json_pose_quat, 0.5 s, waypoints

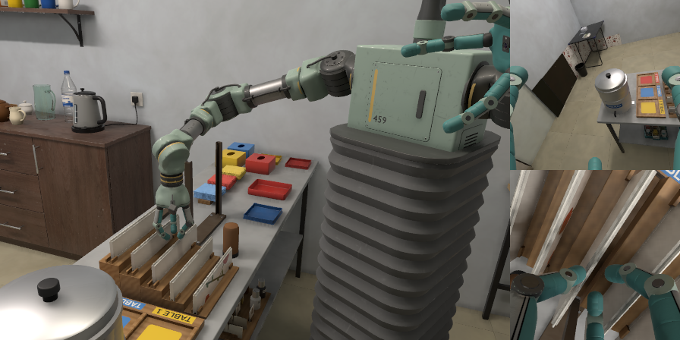R 455 -423 141, 0 0 -100, 50 -87 0, 25, tips 0 -20 147, 18 10 147, -19 11 147. L 422 211 656, 74 -61 -29, -59 -79 15, 142, tips 0 82 147, 71 -41 147, -71 -41 147. Base. Camera 957 450 694, -64 -69 -34, -75 66 4
{"right": {"position": [0.455, -0.423, 0.141], "rotation": [0.000, 0.966, 0.257, 0.000], "gripper": 0.025, "thumb": [0.000, -0.020, 0.147], "index": [0.018, 0.010, 0.147], "middle": [-0.019, 0.011, 0.147]}, "left": {"position": [0.422, 0.211, 0.656], "rotation": [0.245, 0.776, -0.210, 0.542], "gripper": 0.142, "thumb": [0.000, 0.082, 0.147], "index": [0.071, -0.041, 0.147], "middle": [-0.071, -0.041, 0.147]}, "base": [0.000, 0.000, 0.000]}

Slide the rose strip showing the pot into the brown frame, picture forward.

{"right": {"position": [0.455, -0.423, 0.101], "rotation": [0.000, 0.964, 0.264, 0.000], "gripper": 0.012, "thumb": [0.000, -0.017, 0.147], "index": [0.014, 0.007, 0.147], "middle": [-0.011, 0.006, 0.147]}, "left": {"position": [0.422, 0.210, 0.656]}, "base": [0.000, 0.000, 0.001]}
